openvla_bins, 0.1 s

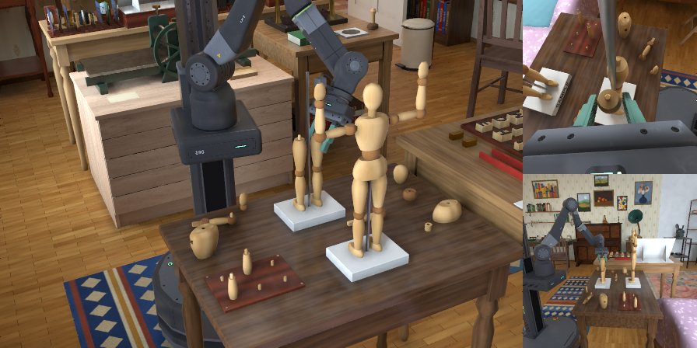R 146 -77 1628, -41 91 -1, -70 -30 65, 41. Base. Camera 1638, -5 -88 -46

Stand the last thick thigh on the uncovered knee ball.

128 128 128 128 128 128 111 128 128 128
